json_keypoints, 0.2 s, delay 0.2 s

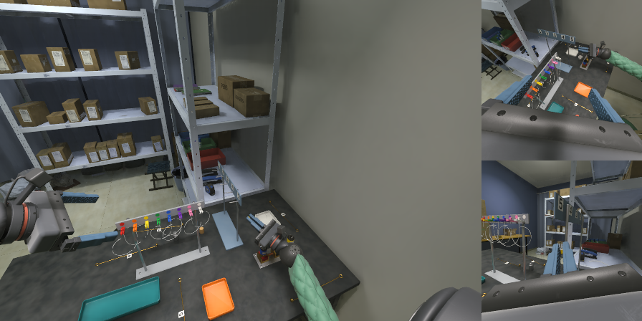R 679 -383 230, 91 33 26, 26 -93 26, 7. L 595 73 522, 38 -72 -58, -92 -26 -29, 110. Camera 139 -42 859, 77 -42 -48, -48 -88 0
{"right": {"points": [570.5, -422.2, 198.9, 675.7, -370.0, 226.9, 682.8, -395.1, 234.0]}, "left": {"points": [548.7, 160.0, 591.2, 535.0, 56.5, 503.3, 654.8, 90.4, 540.9]}}

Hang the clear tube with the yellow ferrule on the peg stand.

{"right": {"points": [554.0, -353.1, 214.2, 656.6, -304.7, 255.6, 665.9, -328.9, 252.6]}, "left": {"points": [548.8, 159.8, 591.4, 535.1, 56.4, 503.4, 654.8, 90.2, 540.9]}}
